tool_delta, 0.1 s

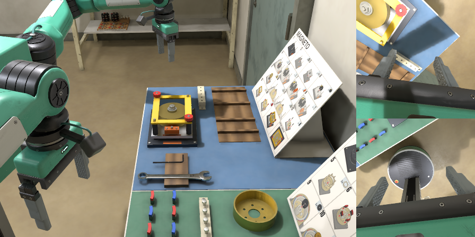R -202 446 427, 0 100 0, -32 0 -95, 110. L -54 527 1174, 1 100 0, -47 0 88, 70. Base. Camera 731, -1 57 82, 100 2 0

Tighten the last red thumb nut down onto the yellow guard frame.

done
